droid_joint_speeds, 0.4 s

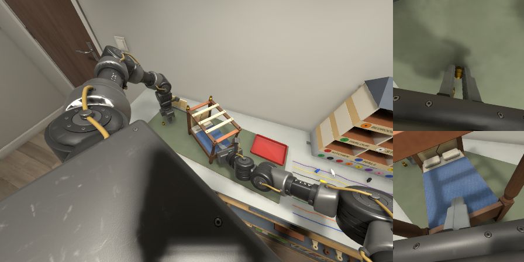R joints 66 -7 -122 82 5 -30 -94, 451 240 901, 35 78 -52, 91 -41 -1, 0. L joints 75 67 -122 74 -43 6 -91, 402 622 826, 1 -1 -100, -21 -98 0, 15. Torso joints 845. Base. Head 46 53. Camera 98 52 1533, 42 43 -80, 72 -69 0

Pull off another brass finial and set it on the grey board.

[0.00, 0.00, 0.00, 0.00, 0.00, 0.00, 0.00, 1.00, 0.00, 0.00, 0.00, 0.01, 0.01, -0.01, 0.00, 0.69, 0.000, 0.000, 0.000, 0.000, 0.00, 0.00]
